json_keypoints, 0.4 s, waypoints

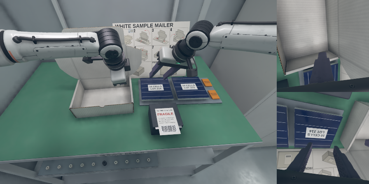R 596 -95 992, 37 30 -88, -14 95 27, 60. L 571 71 977, 42 -2 -91, 90 16 41, 0. Base. Head 0 48. Camera 149 -1 1372, 67 0 -74, 0 -100 0
{"right": {"points": [551.4, -130.4, 1096.9, 601.7, -132.5, 981.0, 590.6, -56.7, 1002.1]}, "left": {"points": [521.5, 73.3, 1085.7, 580.3, 72.7, 980.7, 562.4, 69.5, 972.5]}, "base": [0.0, 0.0, 0.000], "head": [-0.001, 0.836]}

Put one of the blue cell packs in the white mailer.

{"right": {"points": [551.3, -128.2, 1097.2, 601.6, -130.5, 981.2, 590.5, -54.6, 1002.2]}, "left": {"points": [521.3, 74.1, 1085.8, 580.3, 73.3, 980.8, 562.3, 70.0, 972.6]}, "base": [0.0, 0.0, -0.108]}
